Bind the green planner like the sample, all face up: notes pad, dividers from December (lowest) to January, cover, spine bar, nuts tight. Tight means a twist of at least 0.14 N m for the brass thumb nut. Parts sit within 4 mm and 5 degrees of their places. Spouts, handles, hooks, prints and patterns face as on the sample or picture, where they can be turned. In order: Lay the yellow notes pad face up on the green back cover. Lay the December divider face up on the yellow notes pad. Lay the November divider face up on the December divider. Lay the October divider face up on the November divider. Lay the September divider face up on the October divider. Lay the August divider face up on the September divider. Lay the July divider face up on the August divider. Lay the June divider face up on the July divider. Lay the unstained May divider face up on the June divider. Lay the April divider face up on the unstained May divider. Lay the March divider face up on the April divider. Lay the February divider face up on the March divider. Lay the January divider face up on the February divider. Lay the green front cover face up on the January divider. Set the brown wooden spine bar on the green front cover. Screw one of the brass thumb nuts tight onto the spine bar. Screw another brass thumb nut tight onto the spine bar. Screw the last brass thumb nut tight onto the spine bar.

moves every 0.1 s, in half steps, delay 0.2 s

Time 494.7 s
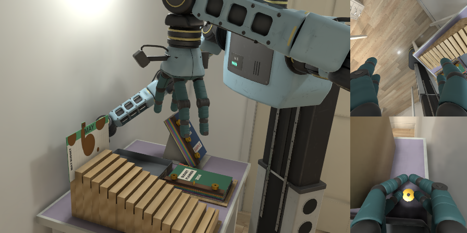C519 R431658512478570431405500530000t518492631i519508631m481517631r481482631e502576571 L504555403500600500461500592112t519566631i519434631m481434631r481566631e569518367

R512466521
R517462530e510470547
R525462540e515466554
R531464546e518462557
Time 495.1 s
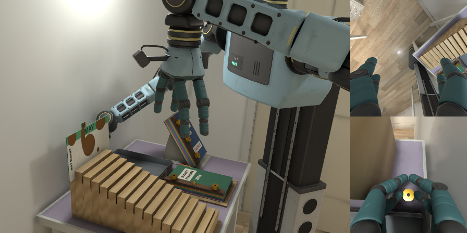C519 R432654514478570432405500530000t518492631i519508631m481517631r481482631e503574575 L504555403500600500461500592112t519566631i519434631m481434631r481566631e569518367

R539462552498496501500
R546460554500488500500
R560454556500476500500
R572450555500466500500
